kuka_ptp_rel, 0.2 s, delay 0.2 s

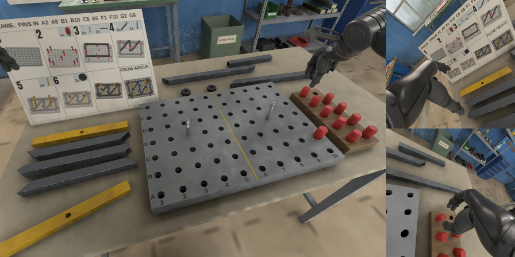R joints 114 50 -106 70 78 -60 40, 666 -392 98, 0 -1 -100, 97 -25 0, 34, tips 15 22 124, 23 72 125, 6 72 125, -10 40 66, -22 39 60. L joints 139 74 -100 110 82 -92 50, 458 388 233, 0 0 -100, -96 -29 0, 96, tips 15 12 123, 23 -106 124, 6 -106 125, -10 -41 66, -22 -39 60. Torso joints 206. Base. Head 0 41. Camera 142 0 439, 67 0 -75, 0 -100 0

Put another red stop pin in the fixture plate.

R: PTP_REL {A1 -1.55, A2 0.21, A3 -0.10, A4 0.56, A5 -1.12, A6 1.38, A7 1.12}
R: GRIP(15.7)
R: SET_thumb({thumb_x 0.0, thumb_y 7.4, thumb_z 0.0})
R: SET_index({index_x 0.0, index_y -9.1, index_z 0.0})
R: SET_middle({middle_x 0.0, middle_y -7.5, middle_z 0.0})
